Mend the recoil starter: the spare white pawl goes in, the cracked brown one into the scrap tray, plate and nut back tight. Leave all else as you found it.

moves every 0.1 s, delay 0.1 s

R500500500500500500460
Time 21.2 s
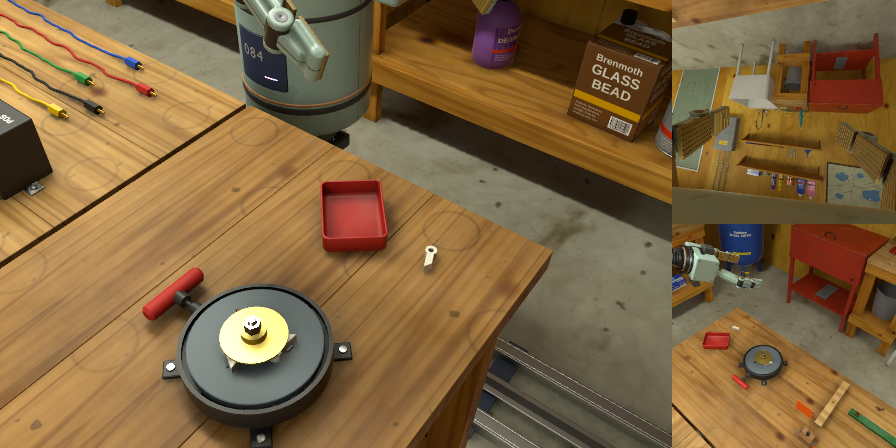C545 R519571370552542426583497556176e478437499

R496505498501500500460
R490512496502501501460
R483520492506500503460
R478527491511498505460
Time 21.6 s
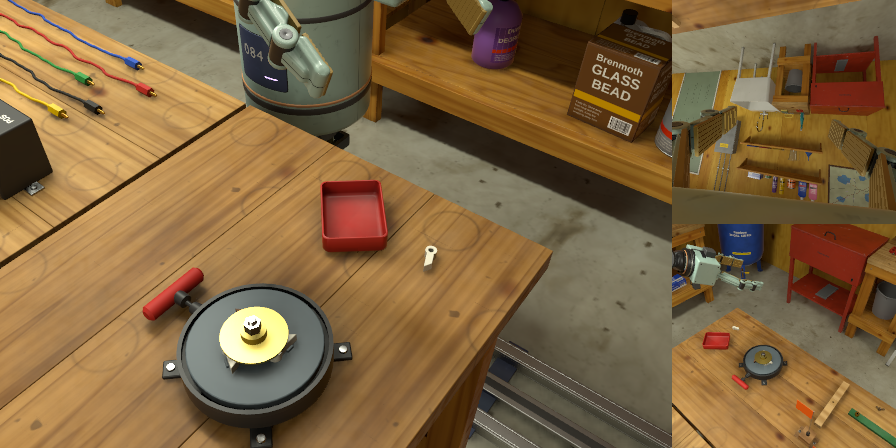C545 R515576368551546427583497556143e477439496

R476529490514497506460
R480525492514497507460
R484520494513497508460
R485518494512497508460
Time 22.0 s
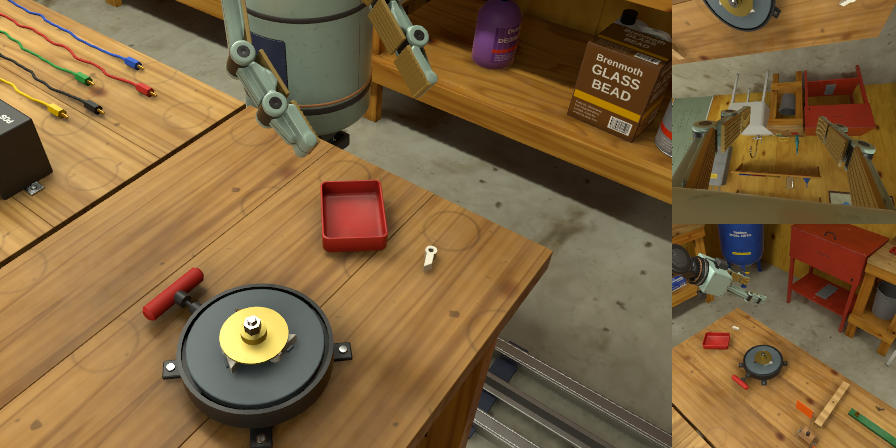C545 R506587365550564441580492559105e473442489

R485518494512498508460
R485520494511498509460
R486520494511497509460
R486520494511497509465
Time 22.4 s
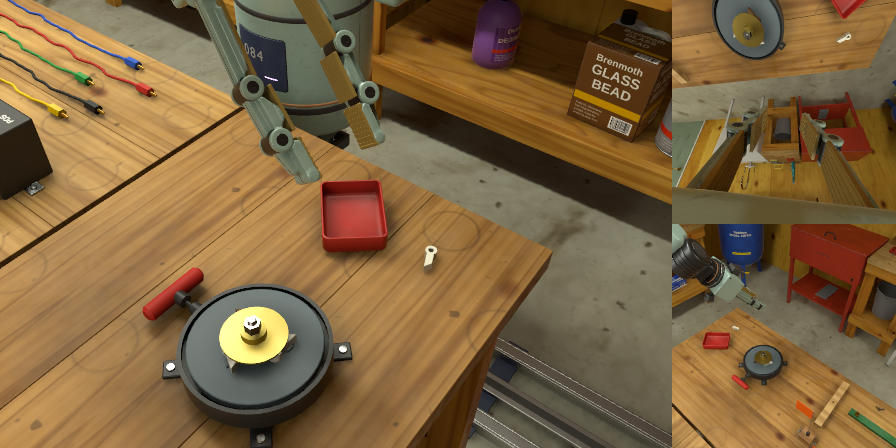C545 R500595362544578456578491562047e472445482

R485521495511498509500
R485522495511498510500
R484524494512497512500
R484525493512497512500
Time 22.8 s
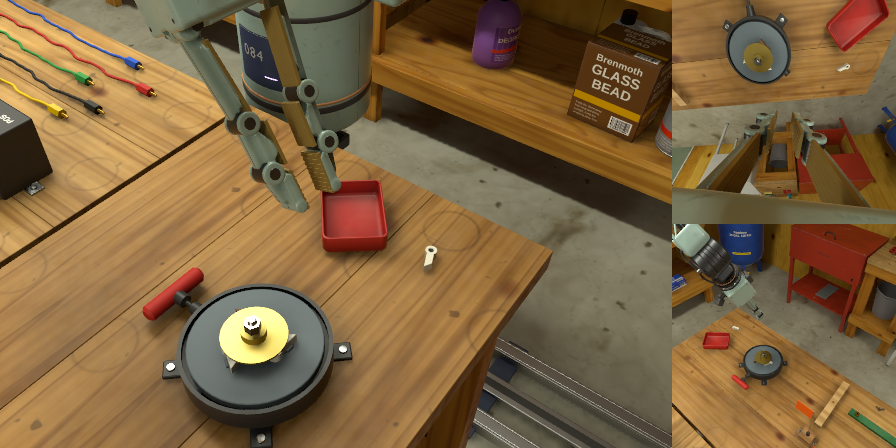C545 R494603360535588469577491564026e472449475

R482527494512497513500
R480530493512497516500
R480532492513496518500
R479534491512497517500
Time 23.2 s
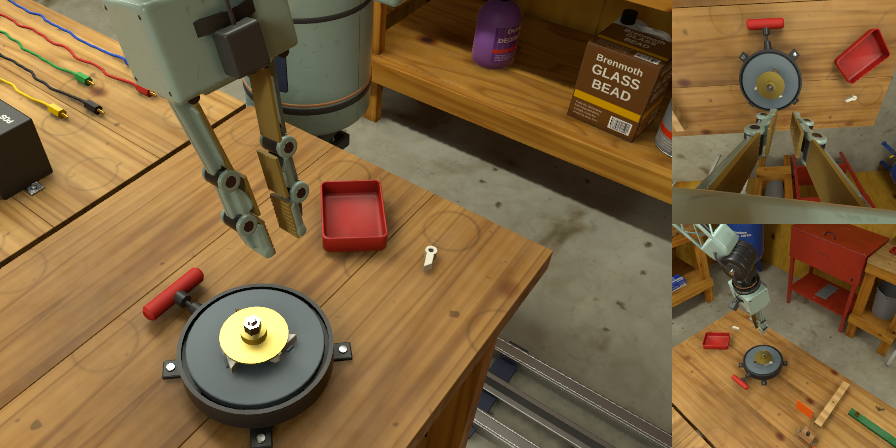C545 R486615356518598488574495567026e475458462

R478535491509498515500
R482529494505499510500
R488520497502500505500
R494509499
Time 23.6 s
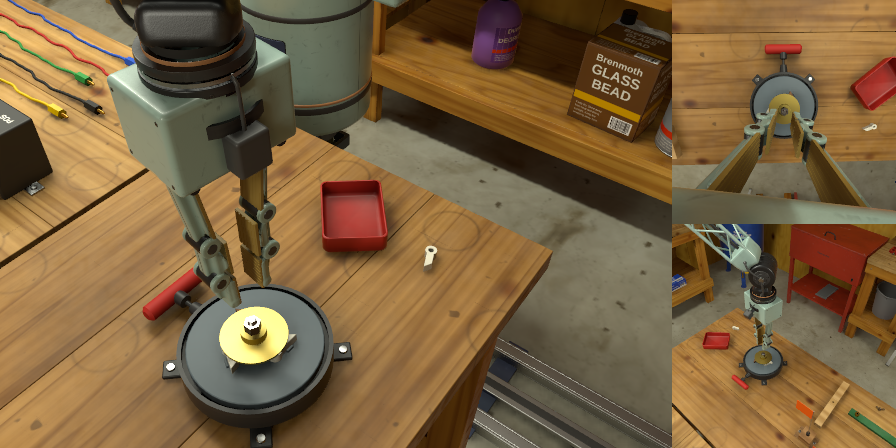C545 R477628353501600501573498568026e478471447

hold
R500501501499500501500
hold
R501501500
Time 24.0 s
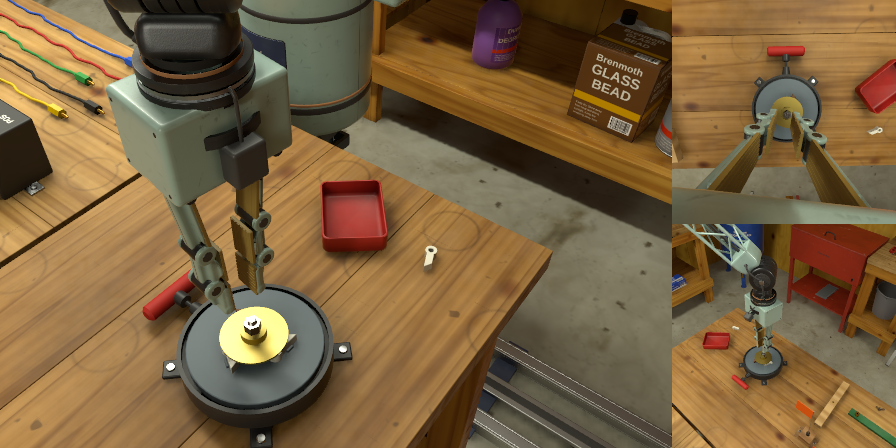C545 R476630353500600500573500568026e478472445

R503505500500498500500
R504511501500496500500
R505518501500492500500
R506523501500489500500
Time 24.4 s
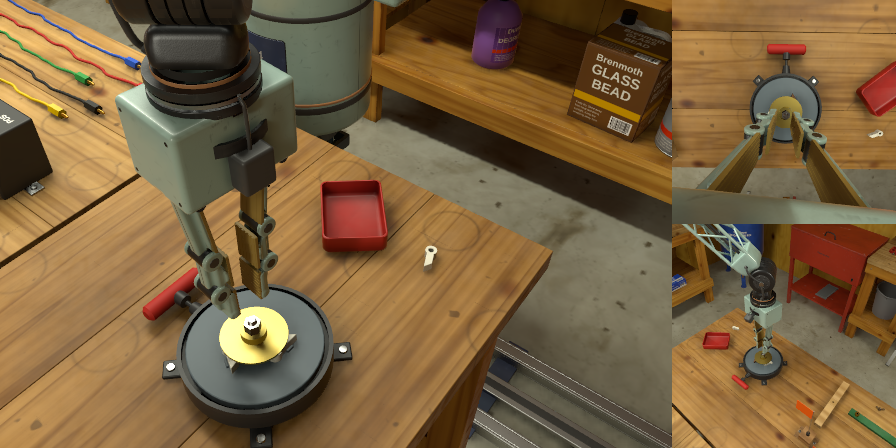C545 R477633353500600500570500571026e479473445

R505523501500491500500
R502521500
R500516500499499500500
R500511500
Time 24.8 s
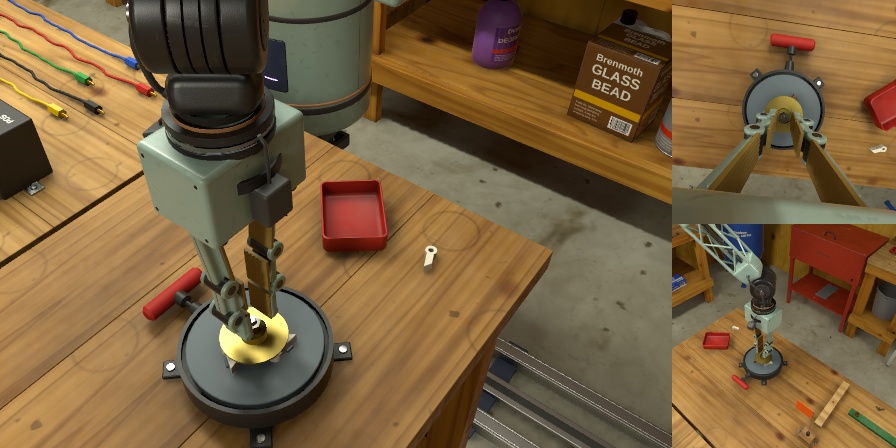C545 R479643353500600500562500578026e480478440

R500505500
R500502500500500500500
hold
R500499500500500500474
hold
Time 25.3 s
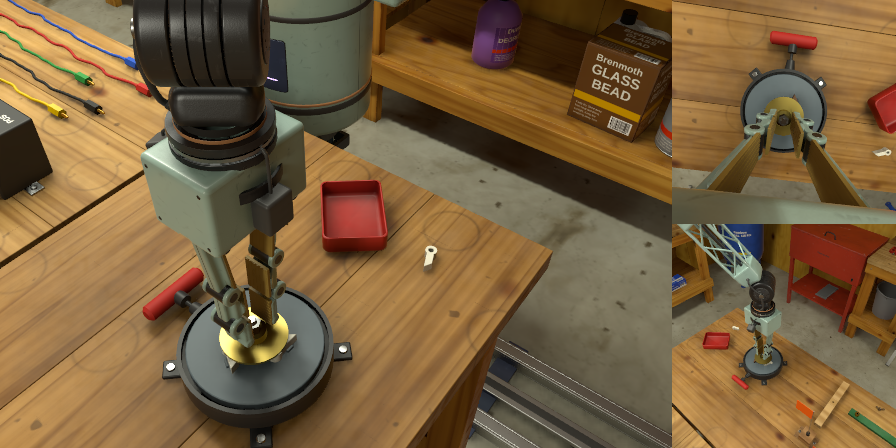C545 R479645353500600500562500578026e480479439

R500500500
hold
hold
hold
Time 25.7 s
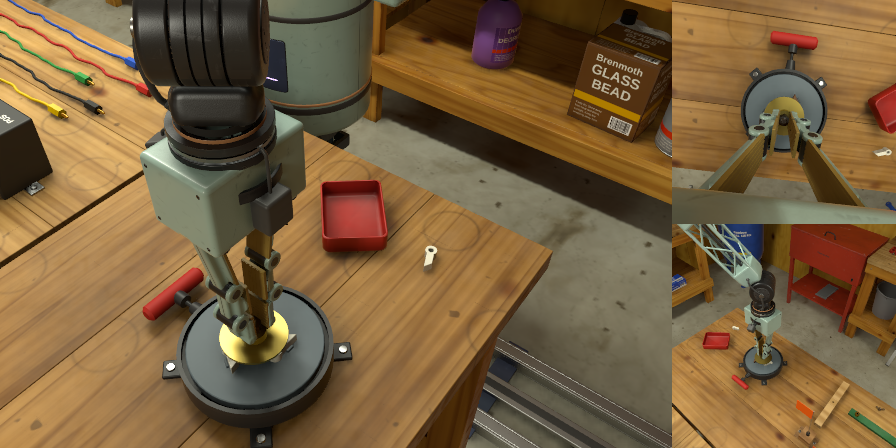C545 R479645353500600500562500578016e480479439

hold
hold
R500500500500483500500
R500500500500466500500
R500500500500460500500
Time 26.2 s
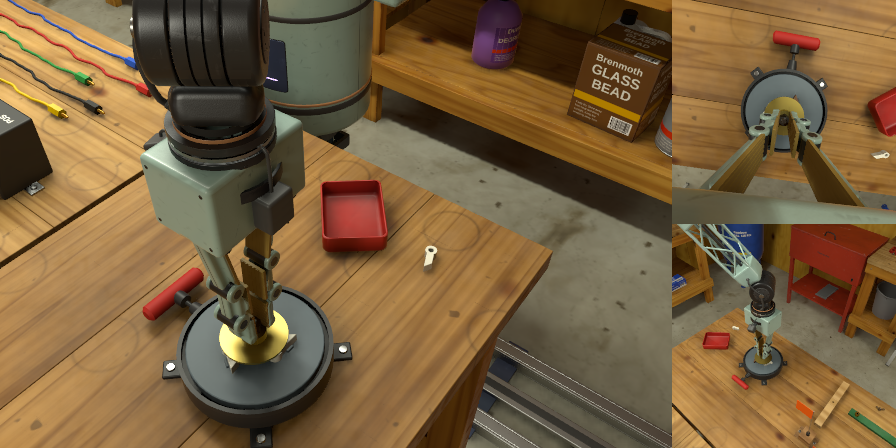C545 R479645353500600500554500584016e480479439

R500500500500460500500
R500500500500461500500
R501500501500461500500
R501500501500461500500
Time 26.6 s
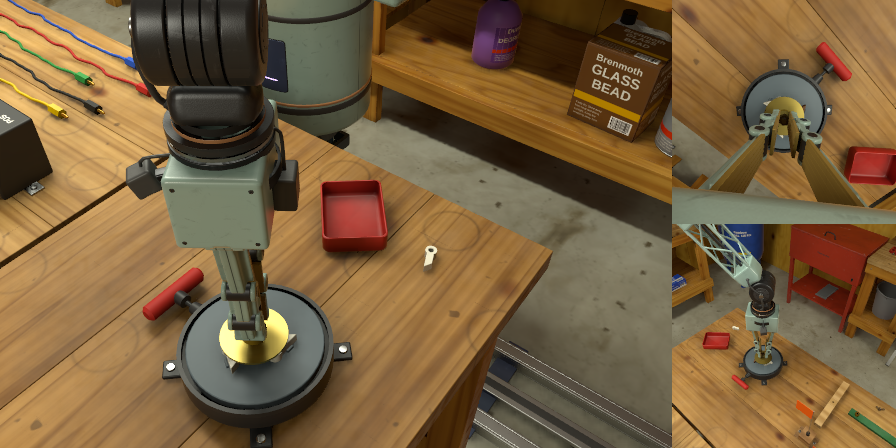C545 R479645353500600500496500600016e480479439

R500500501501460500500
R500500501500460500500
R500500501500461500500
R501500501500461501500
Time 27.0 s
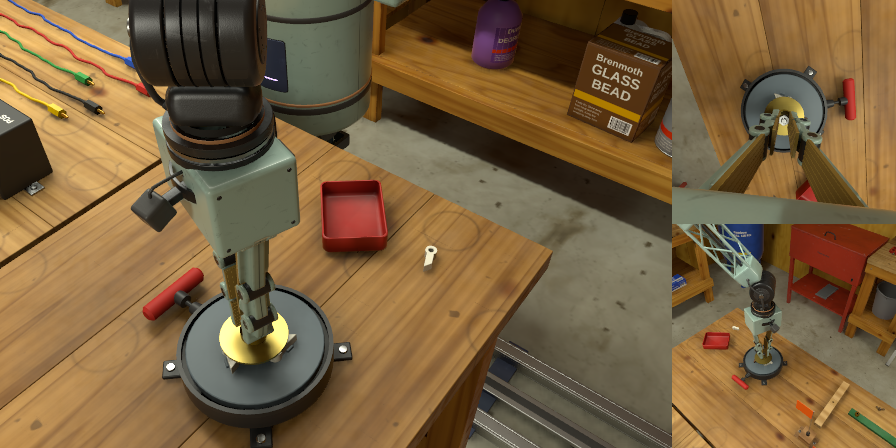C545 R479645353500600499434501575016e479479439

R501500501500460501500
R500500501501460500500
R500500501501460500500
R500500501500460500500
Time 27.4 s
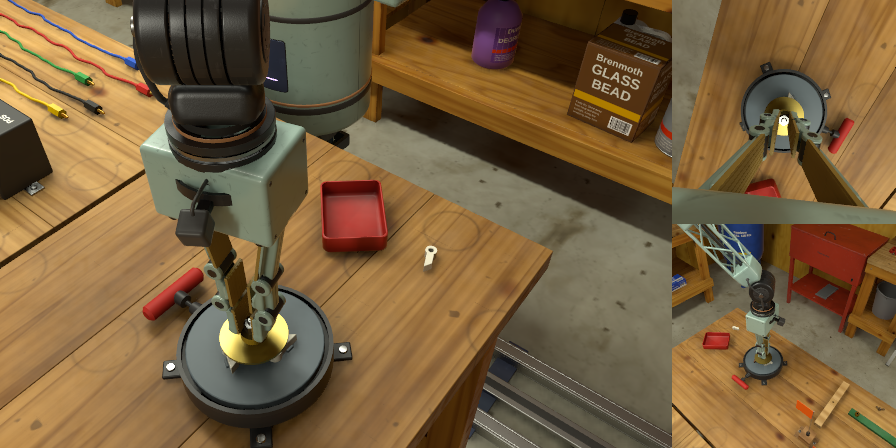C545 R479645353500600500405500532016e480479439

R500500501500460500500
R500500501500461500500
R500500501500461501500
R500500501500460501500
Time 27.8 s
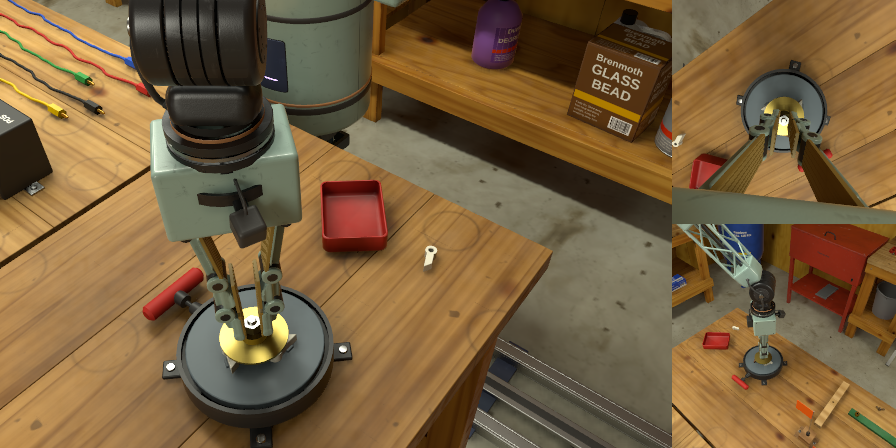C545 R479645353500600500404500472016e480479439

R500500501501460500500
R500500501501461500500
R500500501500461501500
R500500501500460501500
